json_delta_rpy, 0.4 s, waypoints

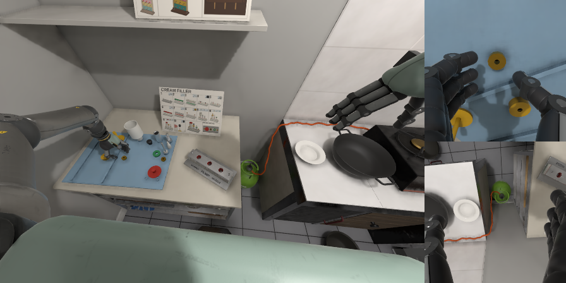R 410 -342 1361, 0 0 -100, 0 100 0, 126, tips 0 -75 145, 23 74 147, 0 74 147, -23 74 147. L 519 598 890, -1 -1 -100, -89 46 0, 43, tips 0 31 145, 23 -30 146, 0 -29 146, -23 -29 146. Base. Camera 129 9 1604, 60 6 -80, 10 -99 0

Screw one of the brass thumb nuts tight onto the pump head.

{"right": {"position": {"x": -0.6, "y": -0.2, "z": 0.1}, "rotation": {"roll": 0.1, "pitch": 0.0, "yaw": 0.0}, "thumb": {"thumb_x": 0.0, "thumb_y": 0.1, "thumb_z": 0.0}, "index": {"index_x": 0.0, "index_y": -0.1, "index_z": 0.0}, "middle": {"middle_x": 0.0, "middle_y": -0.1, "middle_z": 0.0}, "ring": {"ring_x": 0.0, "ring_y": -0.1, "ring_z": 0.0}}, "left": {"position": {"x": -1.4, "y": -2.0, "z": -31.0}, "rotation": {"roll": 0.7, "pitch": -0.5, "yaw": 0.1}, "thumb": {"thumb_x": 0.0, "thumb_y": -1.0, "thumb_z": 0.0}, "index": {"index_x": 0.0, "index_y": 1.0, "index_z": 0.0}, "middle": {"middle_x": 0.0, "middle_y": 1.0, "middle_z": 0.0}, "ring": {"ring_x": 0.0, "ring_y": 1.0, "ring_z": 0.0}}}
